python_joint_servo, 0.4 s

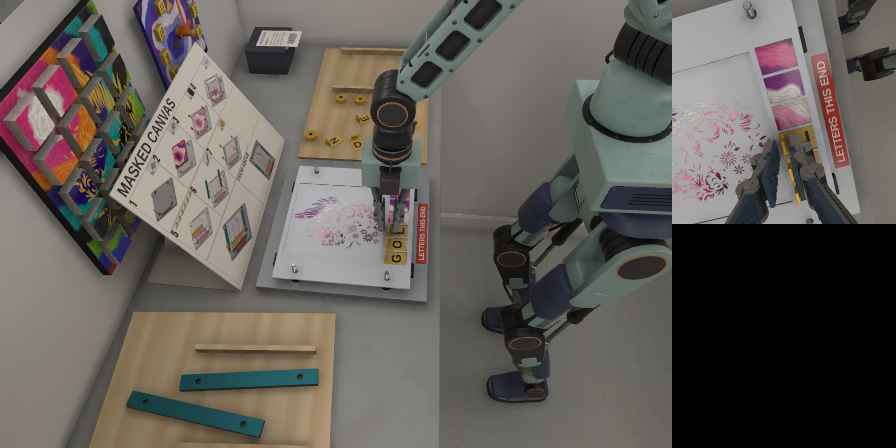R joints -41 37 -24 114 27 34 89, 444 160 67, 0 1 -100, -100 2 0, 14. Torso joints 426. Base. Camera 435 742 799, 12 -61 -78, -99 -11 -6
arm.servo_j([-0.711, 0.642, -0.422, 1.998, 0.471, 0.591, 1.556])
arm.gripper.move(0.014)
torso.move(0.426)
base.move(0.000, 0.000, 0.000)

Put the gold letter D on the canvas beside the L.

arm.servo_j([-0.564, 0.571, -0.378, 1.987, 0.345, 0.647, 1.206])
